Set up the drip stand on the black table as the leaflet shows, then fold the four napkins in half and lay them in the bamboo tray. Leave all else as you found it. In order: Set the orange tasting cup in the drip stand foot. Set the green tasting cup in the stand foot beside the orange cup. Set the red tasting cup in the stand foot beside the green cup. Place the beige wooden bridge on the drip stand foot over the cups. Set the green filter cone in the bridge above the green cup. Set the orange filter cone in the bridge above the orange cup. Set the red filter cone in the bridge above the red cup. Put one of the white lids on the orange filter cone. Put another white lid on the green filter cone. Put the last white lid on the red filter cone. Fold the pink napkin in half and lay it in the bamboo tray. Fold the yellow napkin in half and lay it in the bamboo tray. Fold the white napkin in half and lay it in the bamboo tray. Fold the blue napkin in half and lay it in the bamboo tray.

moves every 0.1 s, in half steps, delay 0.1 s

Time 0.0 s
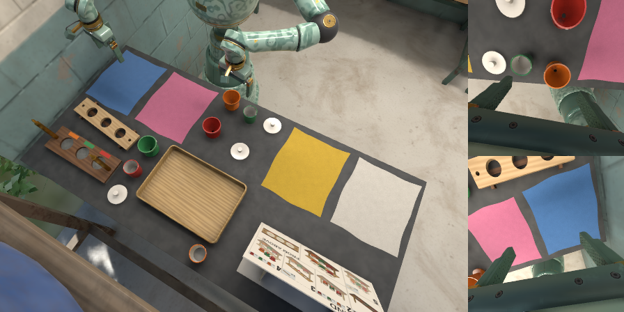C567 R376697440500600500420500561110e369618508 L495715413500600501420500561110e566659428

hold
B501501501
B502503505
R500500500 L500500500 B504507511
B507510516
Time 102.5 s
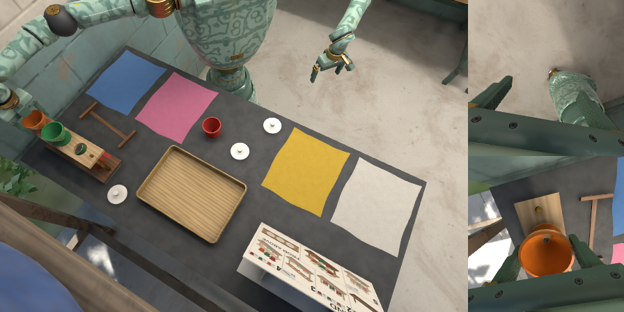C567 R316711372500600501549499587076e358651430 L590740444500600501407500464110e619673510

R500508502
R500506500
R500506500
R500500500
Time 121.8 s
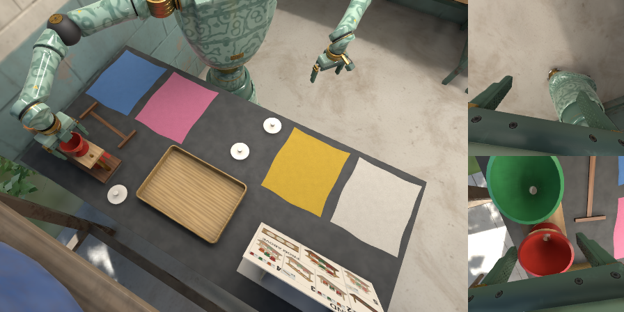C567 R354711350500600500549500587098e362653422 L590740444500600501407500464110e619673510

R500474500
R500466500
R500458500
R500456502
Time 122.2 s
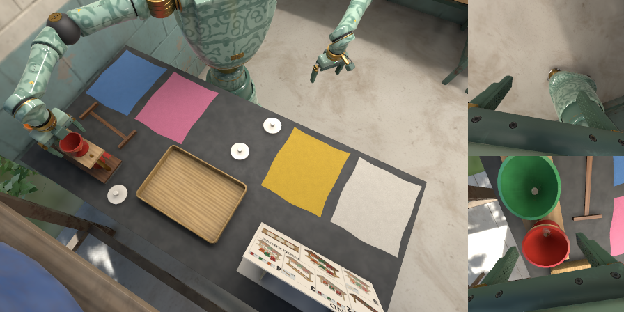C567 R354704350500600500549500587098e362652422 L590740444500600501407500464110e619673510

R500472502
hold
hold
hold
R514498493500492504497
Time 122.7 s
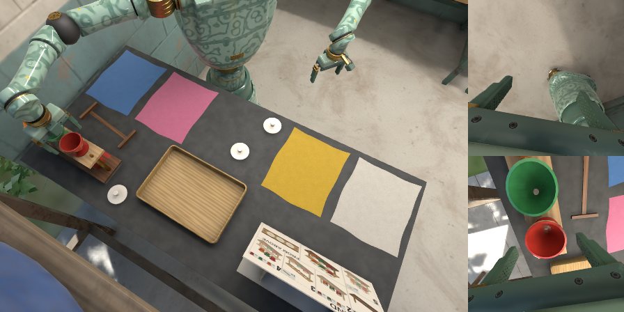C567 R354701350500600500549500587098e362652422 L590740444500600501407500464110e619673510

R529496485502486508497
R545496476504478510497
R555498470504472512500
R555498468505470514497
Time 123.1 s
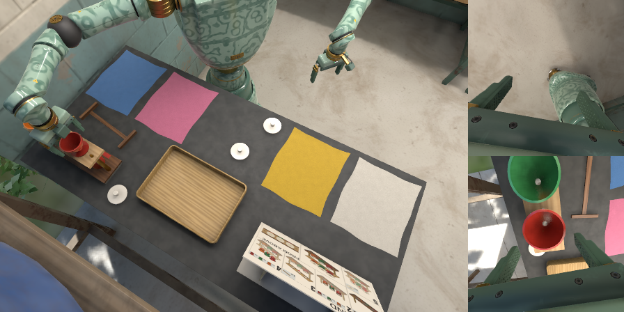C567 R362700346494600501537501593093e365653416 L590740444500600501407500464110e619673510

R553500466505470516500
R553506462503470516497
R552514460501470514500
R550524458501470514497
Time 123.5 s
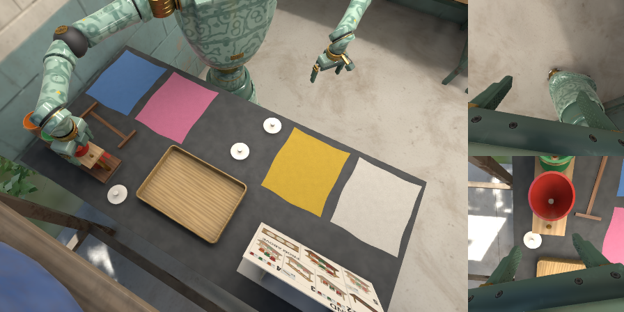C567 R374701338482598501515501599087e372654407 L590740444500600501407500464110e619673510

R548532460501472514500
R543540462501470514497
R535546469499470514500
R523552475499472514497
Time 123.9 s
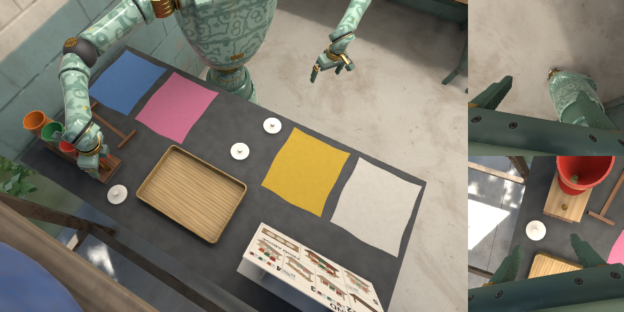C567 R384709329472596497491501600081e379658400 L590740444500600501407500464110e619673510

R509556482498476512500
R499562484496480510497
R493568482496484508500
R489572480498488508497
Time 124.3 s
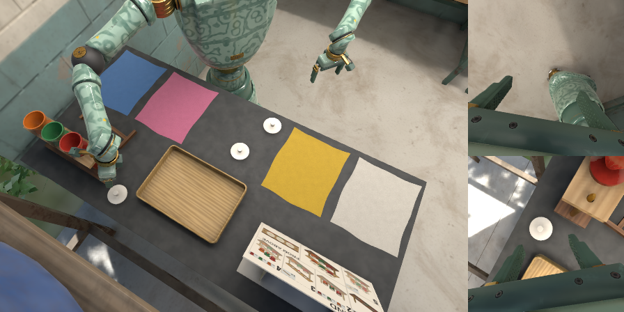C567 R385723324464593490474500597075e383664398 L590740444500600501407500464110e619673510

R487568480498490506500
R489554484496492504497
R492538490496494504500
R496518494498496502497
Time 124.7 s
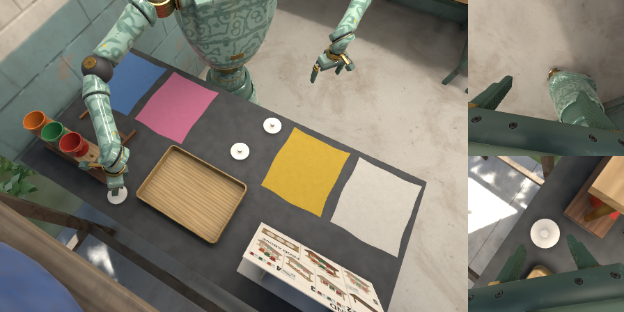C567 R383736320461591486467500595069e387670396 L590740444500600501407500464110e619673510

R498504498
R500498500500500500497
hold
R500498502500500500497
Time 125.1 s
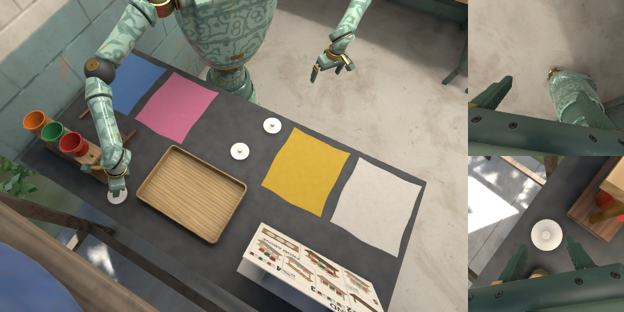C567 R383738320460591486466500594063e387670396 L590740444500600501407500464110e619673510

hold
R498500500500500500497
R498500500
R500498500500500500497
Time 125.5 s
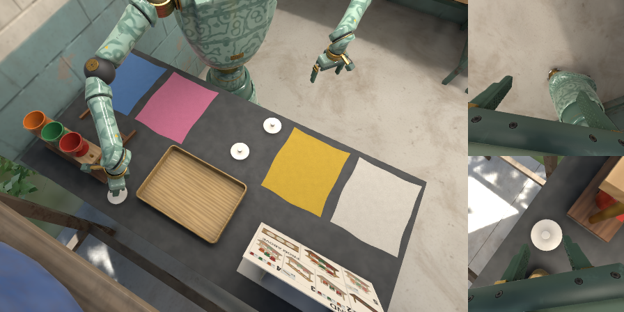C567 R383738320460591486466500594057e387670396 L590740444500600501407500464110e619673510

R500498502
R500500502500500500497
R498506500
R496514498500500500497
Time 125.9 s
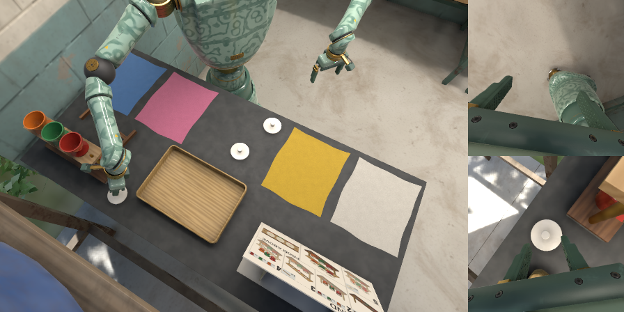C567 R383738320460591486466500594051e387670396 L590740444500600501407500464110e619673510

R494522496
R494526496500500500497
R492526496
R490526496498500500497
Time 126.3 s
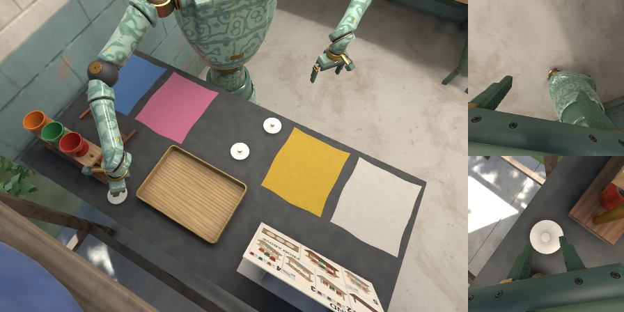C567 R381743319460591486466500594045e390673395 L590740444500600501407500464110e619673510

R492528498
R490528498500500500497
R490526496
R490524496
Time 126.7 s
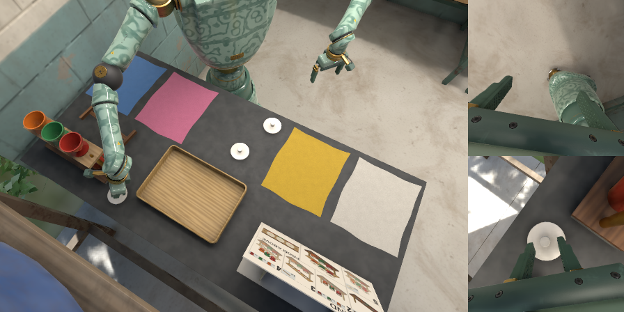C567 R379750318460591486466500594039e393676394 L590740444500600501407500464110e619673510

R492520498
R494514498
hold
R500500500500500500497
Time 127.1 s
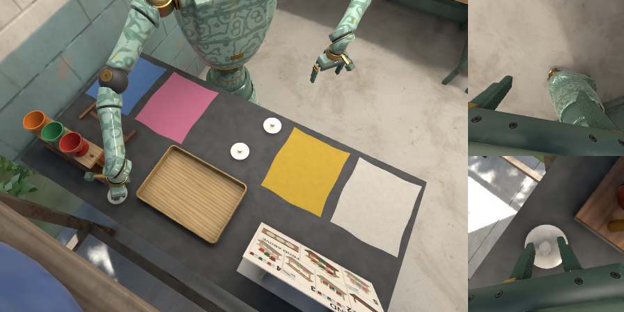C567 R377754318460591486466500594039e395678393 L590740444500600501407500464110e619673510

hold
hold
hold
hold
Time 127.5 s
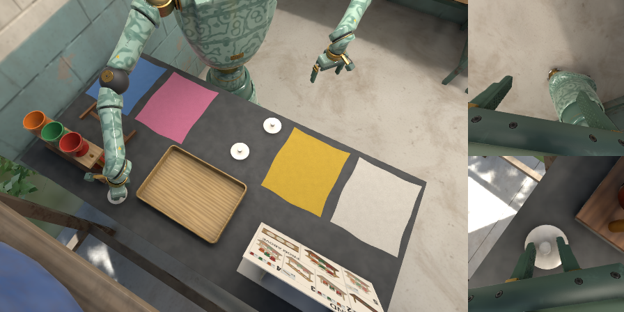C567 R378754318460591486466500594036e395678393 L590740444500600501407500464110e619673510

hold
R500500502500500500497
hold
R500498500500500500497
R500498500
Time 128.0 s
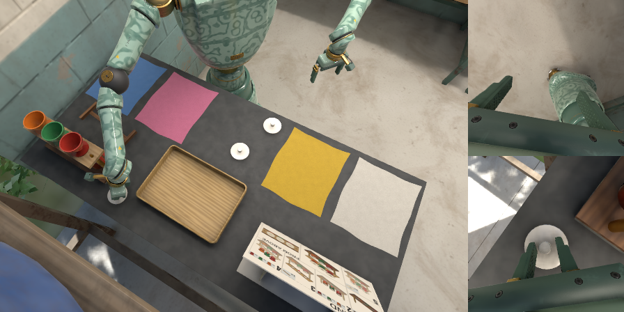C567 R378754318460591486466500594030e395678393 L590740444500600501407500464110e619673510

R500500500500500500497
hold
R500498502500500500497
hold
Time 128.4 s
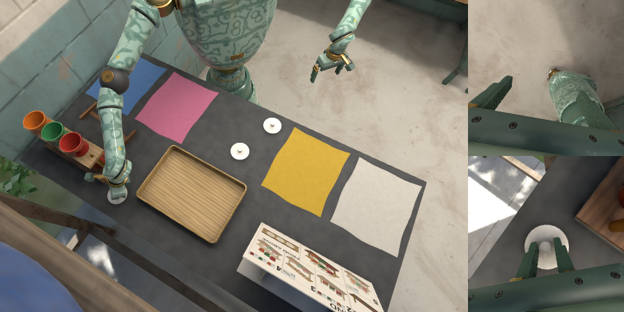C567 R378754318460591486466500594024e395678393 L590740444500600501407500464110e619673510

R498500500500500500497
R500500500
R500498500500500500497
hold
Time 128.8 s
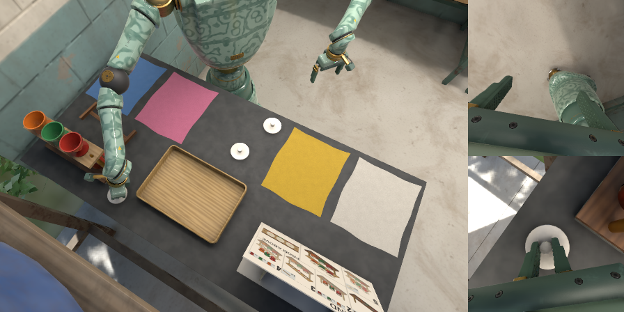C567 R378754318460591486466500594019e395678393 L590740444500600501407500464110e619673510

R500498500498500500497
hold
R500500502500500500497
R500500502500500500497
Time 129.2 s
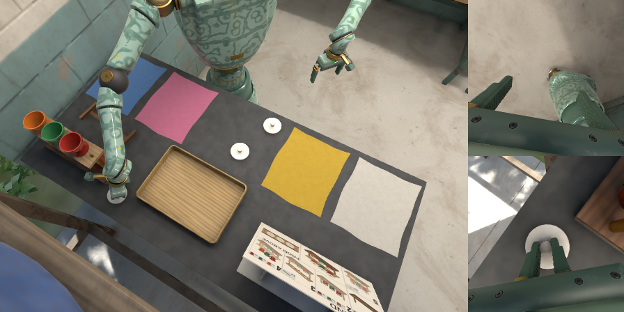C567 R377754318460591485466500594019e395678393 L590740444500600501407500464110e619673510

R500498500500500500497
R500498500500500500497
R500500502500500500497
R500500502500500500497
R500494500
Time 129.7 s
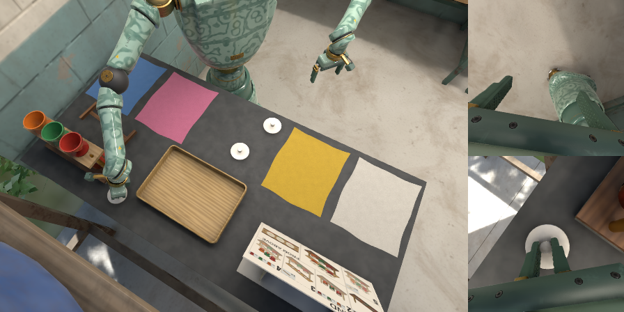C567 R378754318460591485466500594019e395678393 L590740444500600501407500464110e619673510

R500480500500500500497
R502462500500500500497
R506440498500500500497
R512426498500500500497
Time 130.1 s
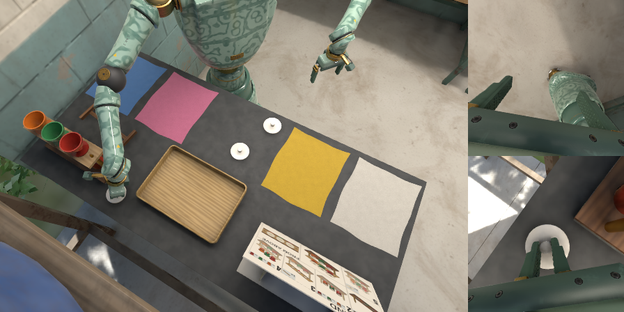C567 R378748318460591486466500594019e392674394 L590740444500600501407500464110e619673510

R518420501500500500497
R522422505500500500497
R522422507500500500497
R522424511502500500497
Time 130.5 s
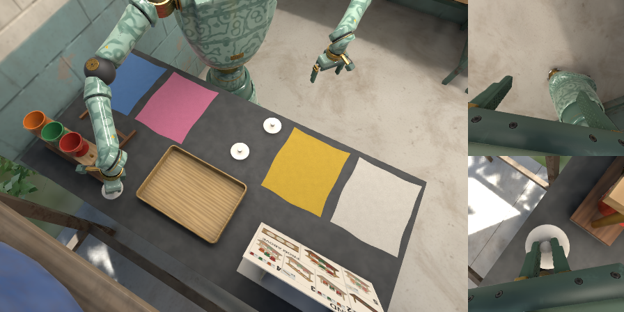C567 R382731318460590485466501594019e386665395 L590740444500600501407500464110e619673510

R515422513502500500497
R505422514
R497422518500500500497
R491422522500502500497
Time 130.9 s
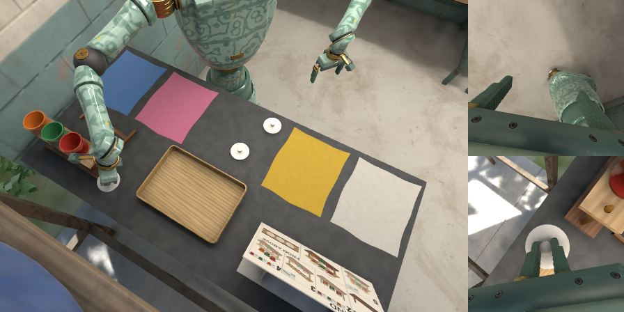C567 R385713321460591485466500594019e382658398 L590740444500600501407500464110e619673510

R485426525500502500497
R479430529
R466444539502500500497
R452458546502500500497
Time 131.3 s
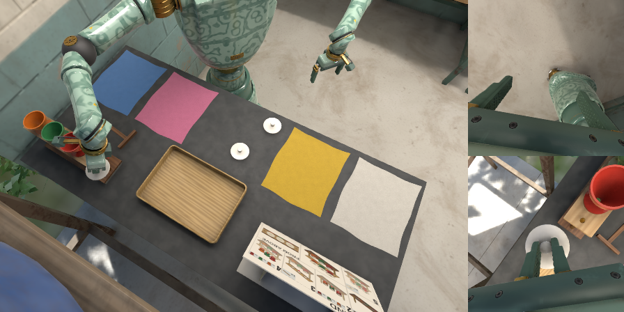C567 R381698327460591485466501594019e375652403 L590740444500600501407500464110e619673510

R444472548500500500497
R440480550500500500497
R438486551500500500497
R438490551
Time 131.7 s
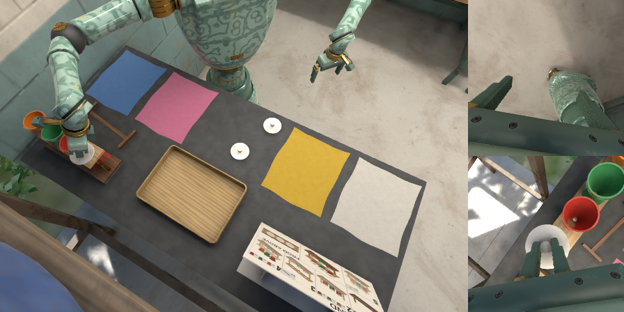C567 R368692338460591485466501594019e366651416 L590740444500600501407500464110e619673510

R438492551500500500497
R436494549
R434496547
R434498547502500500497
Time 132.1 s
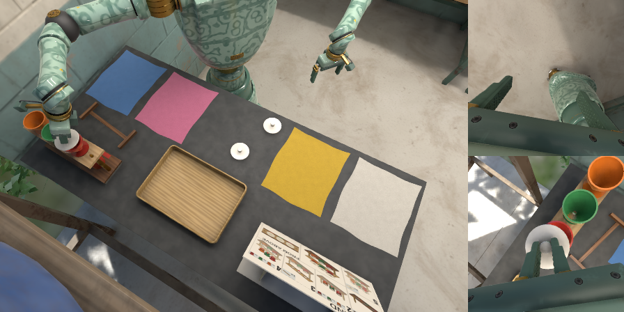C567 R354691349461591485466501594019e359651428 L590740444500600501407500464110e619673510

R434500545502500500497
R434502543500502500497
R434502543500502500497
R432502543
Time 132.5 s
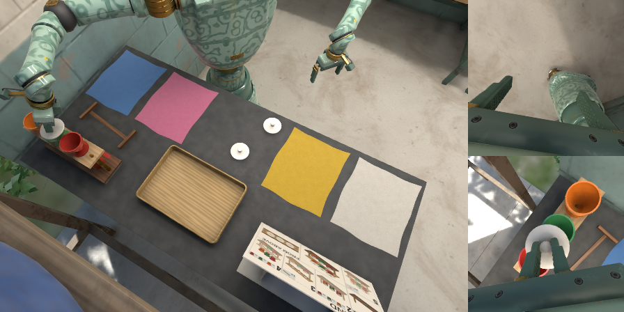C567 R339691358461591486467500594019e356651439 L590740444500600501407500464110e619673510

R432504541e492486544
R431506539500500502500e494478540
R433512537498500502497e495482536
R437520533498500500497e497494528
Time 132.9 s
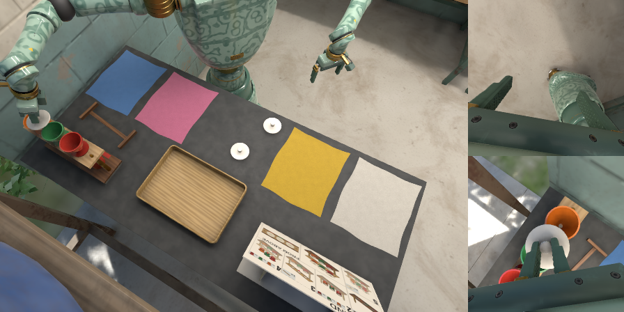C567 R324692367460591486466500594019e354647448 L590740444500600501407500464110e619673510

R453524522500500500497e499504516
R470522511e498508504
R486512505
hold
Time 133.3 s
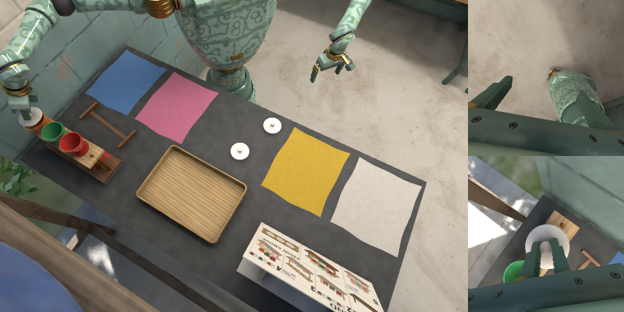C567 R315698372460591486466500594019e354649450 L590740444500600501407500464110e619673510

hold
hold
R500500502
R504504500
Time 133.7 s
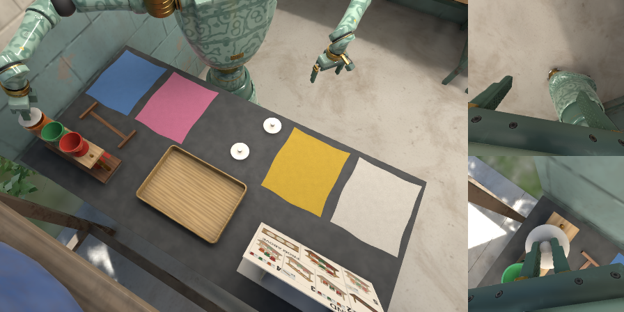C567 R315698371460591486466500594019e354649450 L590740444500600501407500464110e619673510

R506506500
R504506498
R502506500
R500504500
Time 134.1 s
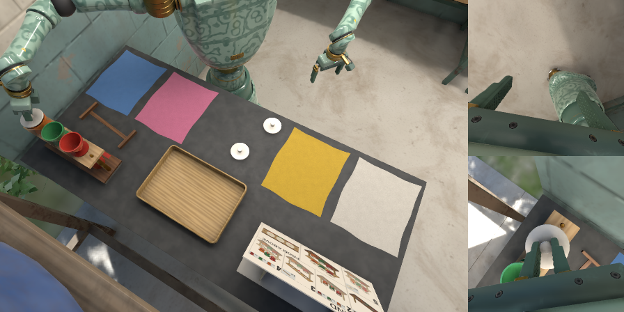C567 R316699371460591486466500594019e354649450 L590740444500600501407500464110e619673510

R500504502
R500504502
R500504500
R500506500
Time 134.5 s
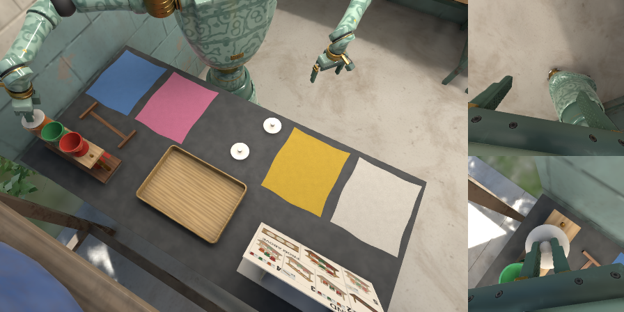C567 R316700371460591486466500594019e354649450 L590740444500600501407500464110e619673510

R500506500
R500504502
R500506502
R500500500
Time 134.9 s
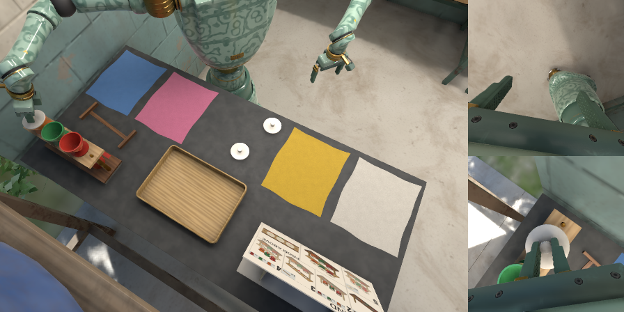C567 R316701371460590485466500594019e354649450 L590740444500600501407500464110e619673510

hold
hold
hold
hold
hold
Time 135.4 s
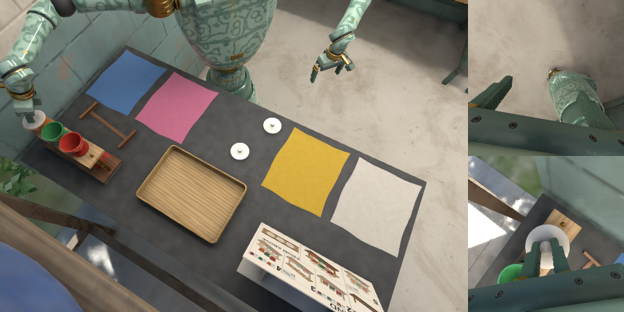C567 R316701371460591486466500594019e354649450 L590740444500600501407500464110e619673510

R500500502500500500517
hold
hold
R500498500
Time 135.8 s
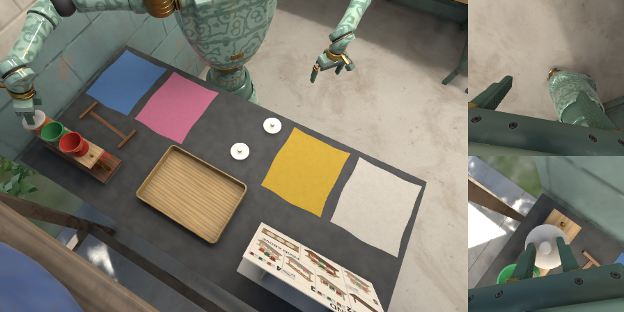C567 R316701371460591486466500594036e354649450 L590740444500600501407500464110e619673510

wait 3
R502492502
R504484502
R508476504
R510470504
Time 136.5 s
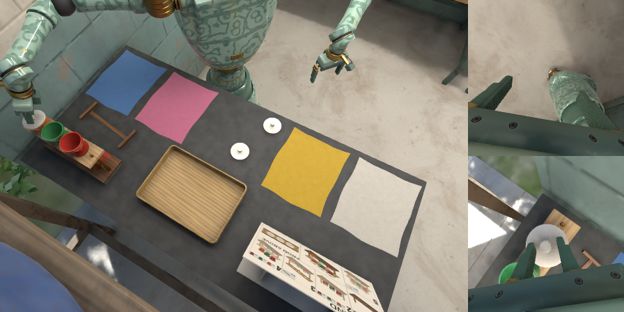C567 R316699372460591486466500594036e354648451 L590740444500600501407500464110e619673510

R510464504
R510464504
R506478504
hold
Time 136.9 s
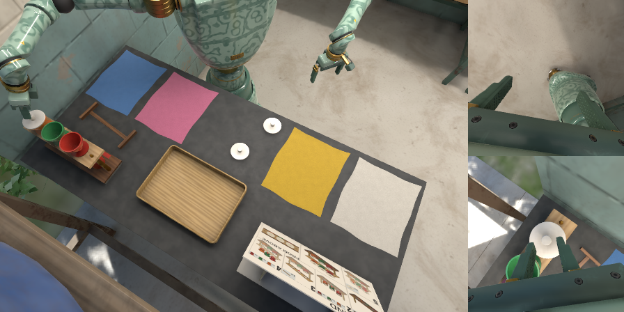C567 R319692372460591485466500594036e354646452 L590740444500600501407500464110e619673510

hold
R500500500
R504498500
R520496503502504498500
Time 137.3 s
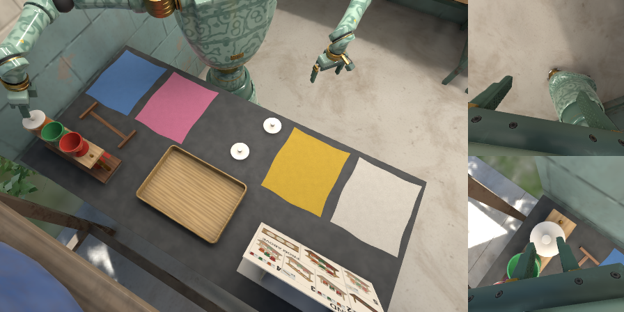C567 R319691372460591486466500594036e354646452 L590740444500600501407500464110e619673510

R542494504502506496500e500502500
R568492505502508492500e500502500
R586492507504512490500e500498498
R594494504504514488500
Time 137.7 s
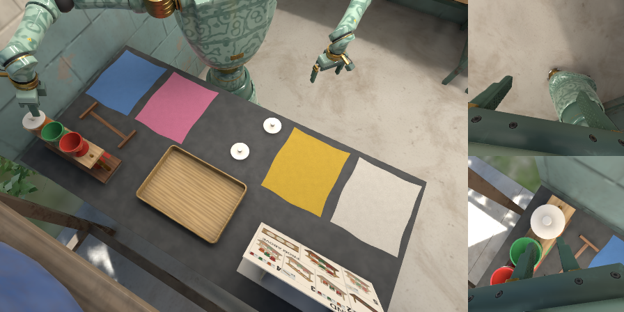C567 R333690373464593490473500596036e354646451 L590740444500600501407500464110e619673510

R596498502504514488500
R596500500504512490500
R598502498504510490500
R598506496502510490500e505512468
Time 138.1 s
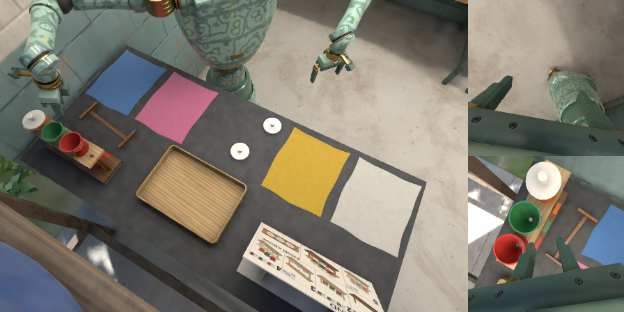C567 R354690373470595494482500598036e354645447 L590740444500600501407500464110e619673510

R596512494502508490500
R596516492502508490500
R594520492502508490500
R594522492502508490500
